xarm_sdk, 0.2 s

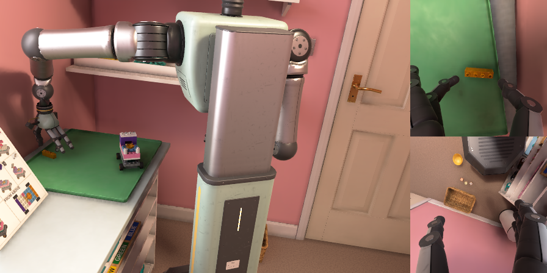R 348 -157 92, 0 0 -100, 0 100 0, 126, tips 0 -75 145, 23 74 147, 0 74 147, -23 74 147. L 481 563 55, 0 -1 -100, 71 71 -1, 73, tips 0 46 145, 23 -102 129, 0 -45 147, -23 -103 129. Base. Camera -959 452 716, 85 -34 -39, -33 -94 9
right.set_servo_cartesian([348.0, -156.9, 92.5, -180.0, -0.1, 180.0])
right.set_gripper_position(850)
right.move_thumb(0.0, -75.3, 145.1)
right.move_index(23.0, 73.6, 146.7)
right.move_middle(0.0, 73.6, 146.7)
right.move_ring(-23.0, 73.6, 146.7)
left.set_servo_cartesian([480.8, 563.1, 55.0, -179.6, 0.4, 134.9])
left.set_gripper_position(491)
left.move_thumb(0.0, 46.0, 144.8)
left.move_index(23.0, -102.5, 129.0)
left.move_middle(0.0, -44.6, 146.5)
left.move_ring(-23.0, -102.5, 129.1)
base.move(0.0, 0.0, 0.0)

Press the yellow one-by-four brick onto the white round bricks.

right.set_servo_cartesian([348.0, -157.0, 92.3, -180.0, -0.1, 180.0])
left.set_servo_cartesian([480.7, 562.8, 55.2, -179.7, 0.4, 135.0])
left.move_thumb(0.0, 46.5, 144.8)
left.move_index(23.0, -101.9, 129.4)
left.move_middle(0.0, -44.4, 146.0)
left.move_ring(-23.0, -102.0, 129.3)
base.move(0.1, 0.0, 0.0)
